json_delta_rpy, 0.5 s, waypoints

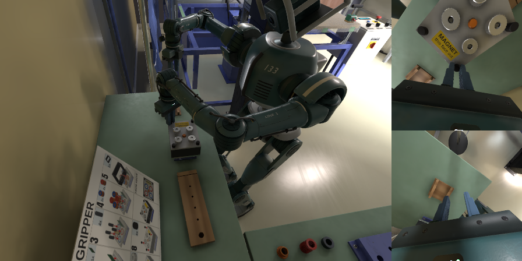R 317 -370 182, -1 1 -100, -85 -52 0, 34. L 440 -86 125, 0 -1 -100, 92 39 -1, 13. Base. Camera 620 505 728, -31 -61 -73, -91 41 4

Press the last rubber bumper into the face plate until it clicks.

{"right": {"position": {"x": 0.4, "y": -0.1, "z": -0.3}}, "left": {"position": {"x": 0.3, "y": 0.6, "z": -8.3}, "rotation": {"roll": 0.0, "pitch": -0.1, "yaw": 0.0}, "grip": 0.00}}
